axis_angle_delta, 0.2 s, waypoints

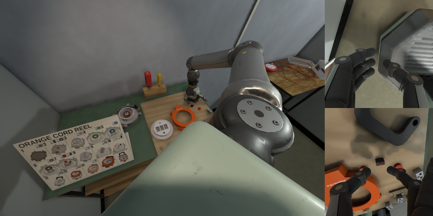R 357 -637 860, -17 -3 -98, -61 -78 13, 31, tips 0 -25 145, 23 98 133, 0 24 147, -23 102 129. L 121 283 435, 1 -1 -100, 1 -100 1, 13, tips 0 17 145, 23 -15 147, 0 -15 147, -23 -15 147. Base. Head -46 52. Camera 105 -56 1538, 43 -44 -79, -72 -70 0

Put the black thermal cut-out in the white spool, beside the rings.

right position: -0.5 -0.8 -0.8; rotation: -0.07 0.14 0.99 3.2; gripper: 3.1; thumb: 0.0 0.0 0.0; index: 0.0 0.4 -0.4; middle: 0.0 0.0 0.0; ring: 0.0 0.0 0.0
left position: 0.0 0.0 0.0; rotation: -0.90 -0.44 -0.01 0.1; gripper: 1.4; thumb: 0.0 0.0 0.0; index: 0.0 -0.1 0.0; middle: 0.0 -0.1 0.0; ring: 0.0 -0.1 0.0
base: 0.0 0.0 0.0
